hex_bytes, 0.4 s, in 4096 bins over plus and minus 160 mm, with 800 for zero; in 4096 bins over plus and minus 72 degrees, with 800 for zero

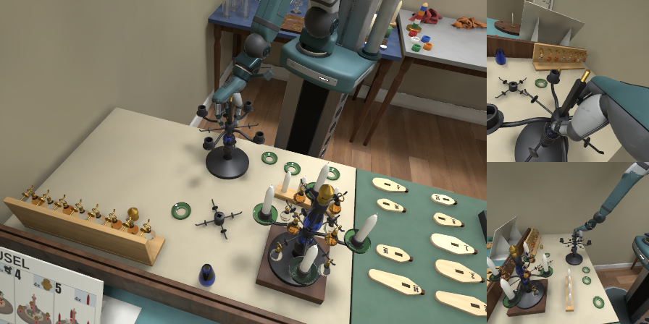R 1 609 721, 13 94 -31, -92 0 -40, 14, tips 19 26 124, 17 63 126, 6 45 62. Base. Camera 785, 6 73 68, 100 -8 0

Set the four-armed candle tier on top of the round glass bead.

7C57FA8AD7EA84484DFFB80F8007FF800800800800800800800800800
